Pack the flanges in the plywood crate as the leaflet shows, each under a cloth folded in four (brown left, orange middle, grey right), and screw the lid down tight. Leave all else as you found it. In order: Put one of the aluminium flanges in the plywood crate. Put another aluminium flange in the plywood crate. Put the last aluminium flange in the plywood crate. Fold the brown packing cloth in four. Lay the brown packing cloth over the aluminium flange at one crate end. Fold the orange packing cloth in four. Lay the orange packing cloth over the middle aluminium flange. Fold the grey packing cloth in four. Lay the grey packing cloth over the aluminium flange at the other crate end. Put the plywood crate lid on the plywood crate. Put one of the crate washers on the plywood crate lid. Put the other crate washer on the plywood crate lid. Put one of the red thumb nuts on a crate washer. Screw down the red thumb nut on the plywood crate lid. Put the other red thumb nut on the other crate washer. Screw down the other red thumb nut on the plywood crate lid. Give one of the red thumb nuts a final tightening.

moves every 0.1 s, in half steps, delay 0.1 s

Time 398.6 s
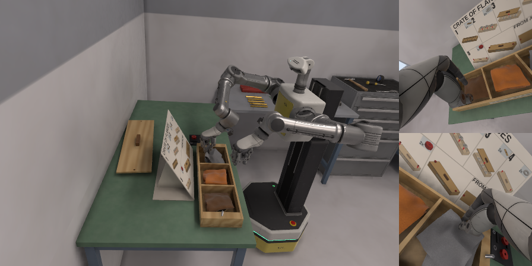C530 R525694535500600500400500496000t517540635i518556636m507549568r489547560e557611618 L557663469500600500596500528014t515471634i516428635m507453580r489457571e665611451

R520444503t504533485
R522446503t504533485
R522444503t504533485
R524444504t504532485
R524446504t504532485
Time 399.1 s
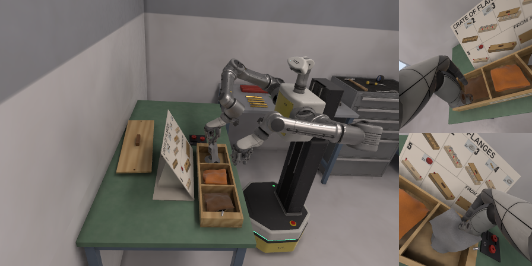C530 R530679535500600500400500496000t517540635i518556636m507549568r489547560e560601621 L557663469500600500596500528014t515471634i516428635m507453580r489457571e665611451

R524448506t504532485
R528448506t504533485
R534452508500502498500t504533485
R537456510500506498500t504533485
R541460511500508500500t504532485
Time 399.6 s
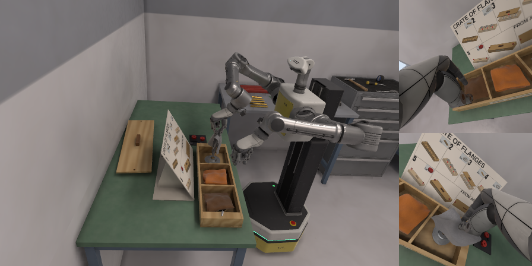C530 R538666536500600500400500497000t517540635i518556636m507549568r489547560e564593623 L557663469500600500596500528014t515471634i516428635m507453580r489457571e665611451

R543466511502508500500t504532485
R543472513502510500500t504533485
R543478515500512500500t504533485
R543484517500516500500t504533485
R541490519500520498500t504532485
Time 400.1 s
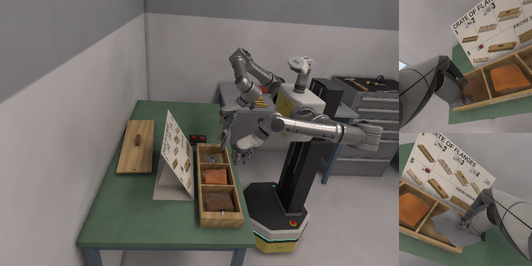C530 R549659539499600500400499507000t517540635i518556636m507549568r489547560e568586622 L557663469500600500596500528014t515471634i516428635m507453580r489457571e665611451

R537496518500520498500t504532485
R533498516502518500500t504533485
R525498512502514500500t504533485
R517498509500508500500t504533485
R512498507500504498500t504533485
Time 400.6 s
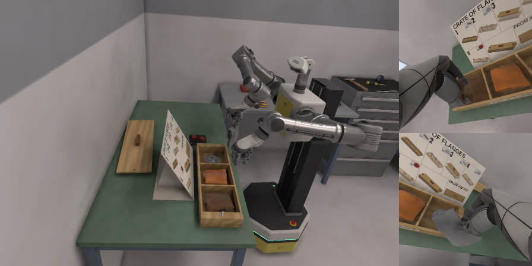C530 R557658543500600500403500523000t517539635i518555636m507549568r489547560e571584620 L557663469500600500596500528014t515471634i516428635m507453580r489457571e665611451

Rt504533485
Rt504533485
Rt504533485
Rt504533485
Rt504533485
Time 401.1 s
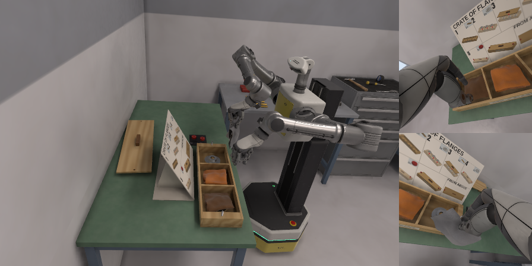C530 R558658543501600500403501524000t517539635i518555636m507549568r489547560e571584620 L557663469500600500596500528014t515471634i516428635m507453580r489457571e665611451

Rt504533485
Rt504533485
Rt504533485
Rt504533485
Rt504533485
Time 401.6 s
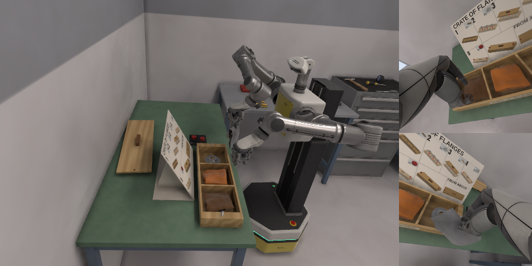C530 R558658543501600500403501523000t517539635i518555636m507549568r489547560e571584620 L557663469500600500596500528014t515471634i516428635m507453580r489457571e665611451

Rt504533485
Rt504533485
Rt504533485
Rt504533485 B500493500
Rt504533485 B500481500
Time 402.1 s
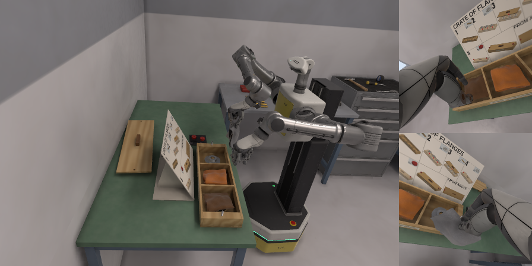C530 R558658543501600500403500524000t517539635i518555636m507549568r489547560e571584621 L557663469500600500596500528014t515471634i516428635m507453580r489457571e664611452

R501498510t504533485 B500467501
Rt504533485 B500455501
Rt504533485 B500446501
Rt504533485 B500440501
Rt504533485 B500438502
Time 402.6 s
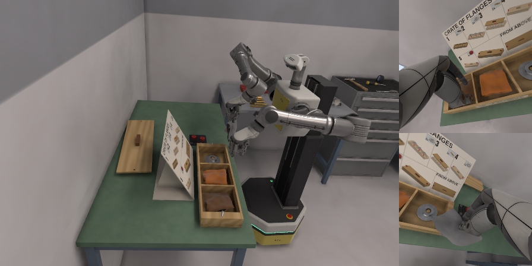C530 R555658566501600500403501523000t517539635i518555636m507549568r489547560e568584646 L555663491500600500596500528014t515471634i516428635m507453580r489457571e662611476

Rt504533485 B500439502
Rt504533485 B500443501
Rt504533485 B500450500
Rt504533485 B500460500
Rt504533485 B500473501
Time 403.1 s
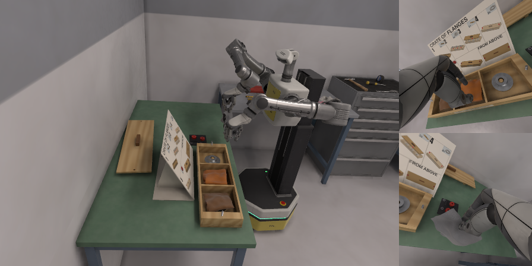C530 R552658595501600500403501523000t517539635i518555636m507549568r489547560e565584673 L552663521500600500596500529014t515471634i516428635m507453580r489457571e660611505

Rt504533485 B500486501
Rt504533485
Rt504533485
Rt504533485
R501496508500502502500t504533485
